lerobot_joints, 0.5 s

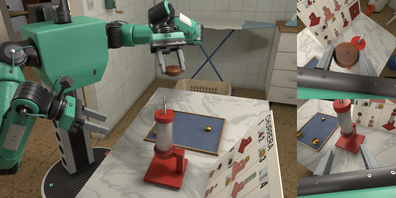R joints 38 25 -6 113 73 -91 159, 613 -177 233, 41 75 -53, 88 -48 0, 59. L joints 92 36 -67 107 -111 76 40, 657 70 345, 62 -37 -69, -51 -86 1, 52. Torso joints 567. Base. Camera 1165 -476 633, -67 58 -47, 67 74 -3
{"right_j1.pos": 38.3, "right_j2.pos": 25.3, "right_j3.pos": -6.1, "right_j4.pos": 112.6, "right_j5.pos": 72.6, "right_j6.pos": -91.0, "right_j7.pos": 159.3, "right_grip.pos": 54, "left_j1.pos": 92.1, "left_j2.pos": 35.8, "left_j3.pos": -67.3, "left_j4.pos": 106.8, "left_j5.pos": -111.4, "left_j6.pos": 76.2, "left_j7.pos": 40.4, "left_grip.pos": 47, "t1.pos": 566.9, "forward.pos": 0.0, "left.pos": 0.0, "turn_left.pos": 0.0}

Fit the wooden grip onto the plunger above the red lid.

{"right_j1.pos": 38.3, "right_j2.pos": 25.3, "right_j3.pos": -6.1, "right_j4.pos": 112.5, "right_j5.pos": 72.6, "right_j6.pos": -91.0, "right_j7.pos": 159.2, "right_grip.pos": 54, "left_j1.pos": 92.5, "left_j2.pos": 31.8, "left_j3.pos": -68.3, "left_j4.pos": 103.3, "left_j5.pos": -112.7, "left_j6.pos": 76.4, "left_j7.pos": 40.6, "left_grip.pos": 39, "t1.pos": 566.8, "forward.pos": 0.0, "left.pos": -0.1, "turn_left.pos": 0.0}
